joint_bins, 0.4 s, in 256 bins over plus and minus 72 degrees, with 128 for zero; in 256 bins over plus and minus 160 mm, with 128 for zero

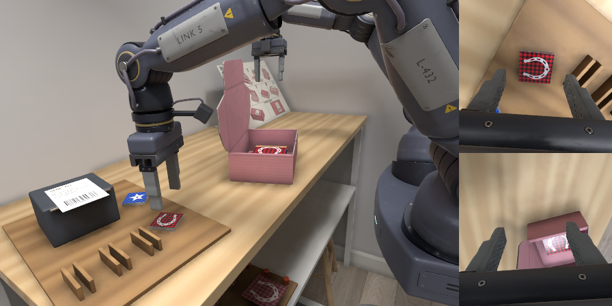R joints 24 34 48 56 -33 102 -76, 529 -268 222, -3 20 -98, -100 2 3, 70. L joints 11 33 6 73 -24 73 13, 541 328 73, 0 0 -100, -21 98 0, 68. Torso joints 435. Base. Camera 227 693 303, 42 -85 -33, -91 -42 -6

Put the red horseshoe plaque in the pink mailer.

128 128 128 128 128 128 128 163 129 130 127 130 128 123 129 157 128 128 128 128
